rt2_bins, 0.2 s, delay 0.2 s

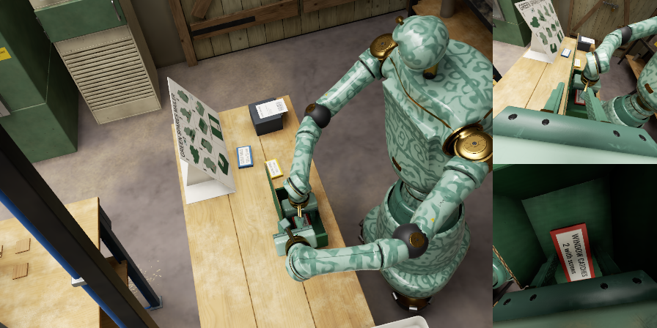R 531 38 816, 0 1 -100, 99 -12 -1, 66. L 614 173 1055, -11 -88 -46, -99 13 0, 39. Base. Camera 804 924 2316, -9 -62 -78, -94 32 -15

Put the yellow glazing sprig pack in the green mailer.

0 128 128 144 128 128 128 101 128 128 128 128 128 128 164 128 128 128
